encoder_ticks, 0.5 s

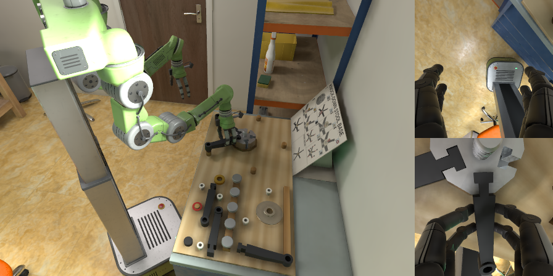R joints -17 -7 56 47 127 123 -112, 495 -114 63, -1 -18 -98, -9 -98 18, 25, tips 18 -20 146, 18 21 146, -18 20 145, -18 -19 146. L joints 13 -35 84 61 125 142 -158, 427 275 163, 0 0 -100, 0 -100 0, 126, tips 18 74 147, 18 -74 147, -18 -74 147, -18 74 147. Torso joints 831. Base. Camera -27 -899 991, 33 64 -70, 88 -48 -2
1853,1965,2684,2586,3495,3452,776,25,18,-20,146,18,21,146,-18,20,145,-18,-19,146,2192,1652,3001,2742,3465,3664,249,126,18,74,147,18,-74,147,-18,-74,147,-18,74,147,831,0,0,2048

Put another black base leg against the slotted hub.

1853,1979,2653,2585,3514,3428,817,10,18,13,128,18,-23,119,-18,-22,120,-18,24,118,2192,1652,3001,2742,3465,3664,249,126,18,74,147,18,-74,147,-18,-74,147,-18,74,147,831,0,0,2048
